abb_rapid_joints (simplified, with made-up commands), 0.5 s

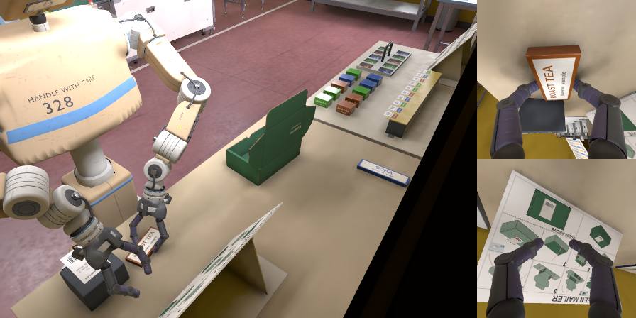R joints 84 38 -95 98 -52 -29 23, 533 -203 156, 56 19 -81, -43 90 -9, 42, tips 0 -30 146, 0 29 147. L joints 62 1 -94 72 -45 -19 -19, 370 -81 15, 12 -48 -87, 97 24 0, 49, tips 0 33 145, 0 -33 146. Torso joints 607. Base. Camera 948 -379 831, -47 61 -64, 79 61 -1
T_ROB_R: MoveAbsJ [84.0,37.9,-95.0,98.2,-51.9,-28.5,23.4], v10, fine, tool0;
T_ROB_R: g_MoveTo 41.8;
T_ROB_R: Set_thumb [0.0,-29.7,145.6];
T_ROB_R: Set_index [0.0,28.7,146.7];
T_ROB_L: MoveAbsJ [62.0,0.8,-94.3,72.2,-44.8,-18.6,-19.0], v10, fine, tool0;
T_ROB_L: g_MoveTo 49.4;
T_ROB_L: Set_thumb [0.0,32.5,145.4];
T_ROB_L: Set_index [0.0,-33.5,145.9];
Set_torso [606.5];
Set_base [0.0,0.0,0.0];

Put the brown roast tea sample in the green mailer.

T_ROB_R: MoveAbsJ [84.1,37.9,-94.9,98.3,-52.1,-28.6,23.5], v10, fine, tool0;
T_ROB_R: g_MoveTo 41.5;
T_ROB_R: Set_thumb [0.0,-29.6,145.6];
T_ROB_R: Set_index [0.0,28.9,146.5];
T_ROB_L: MoveAbsJ [72.8,5.7,-87.0,89.4,-59.9,-19.1,-1.1], v200, fine, tool0;
T_ROB_L: g_MoveTo 34.5;
T_ROB_L: Set_thumb [0.0,15.0,140.6];
T_ROB_L: Set_index [0.0,-6.6,138.9];
Set_base [0.0,-0.1,0.0];
